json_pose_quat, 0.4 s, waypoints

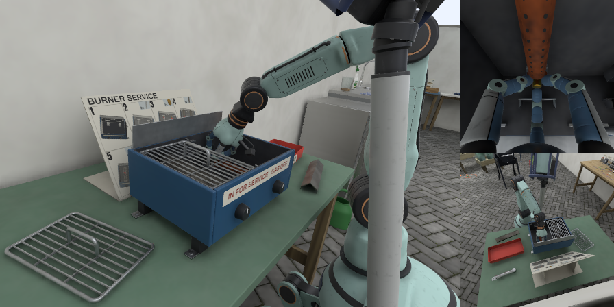R 444 102 857, 48 0 -88, 44 86 24, 18, tips 0 -17 146, 14 9 146, -15 8 146. Base. Camera -51 696 1173, 55 -75 -36, -78 -62 10
{"arm": {"position": [0.444, 0.102, 0.857], "rotation": [0.240, 0.253, 0.935, 0.065], "gripper": 0.018, "thumb": [0.000, -0.017, 0.146], "index": [0.014, 0.009, 0.146], "middle": [-0.015, 0.008, 0.146]}, "base": [0.000, 0.000, 0.000]}

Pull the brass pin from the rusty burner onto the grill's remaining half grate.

{"arm": {"position": [0.444, 0.101, 0.855], "rotation": [0.239, 0.253, 0.935, 0.063], "gripper": 0.000, "thumb": [0.000, -0.009, 0.143], "index": [0.005, 0.002, 0.141], "middle": [-0.003, 0.002, 0.141]}}
